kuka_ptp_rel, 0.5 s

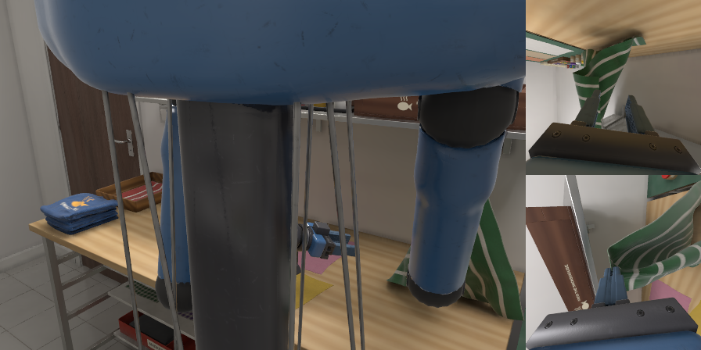R joints -12 17 141 -11 -97 -89, 566 -153 482, 88 0 -47, -47 -6 -88, 2. L joints 0 -20 112 64 -46 -78, 469 69 202, 70 -65 -28, 70 70 14, 46. Torso joints 799. Base. Camera -512 -288 724, 81 51 -30, 53 -85 -2

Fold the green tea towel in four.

R: PTP_REL {A1 -2.28, A2 6.46, A3 0.93, A4 -2.66, A5 -1.98, A6 1.47}
R: GRIP(0.9)
L: PTP_REL {A1 -2.06, A2 -1.59, A3 -1.42, A4 12.55, A5 6.84, A6 -4.36}
L: GRIP(48.9)
